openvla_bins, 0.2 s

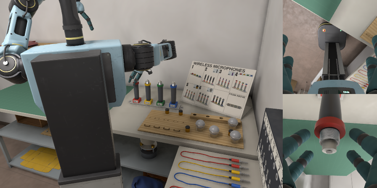R -53 -97 1437, -40 76 52, -30 43 -85, 53, tips 18 -35 131, 19 34 132, -19 34 131, -19 -34 131. L -335 -355 1109, 6 91 40, 99 -11 11, 112, tips 19 66 131, 19 -66 131, -19 -66 131, -19 66 131. Base. Camera 1441, -6 -91 -40

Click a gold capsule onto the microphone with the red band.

128 127 127 128 128 128 121 128 128 128 128 128 128 128 128 128 128 128 128 128 128 128 128 128 128 255 128 128 128 128 128 128 128 128 128 128 128 128 128 128 128
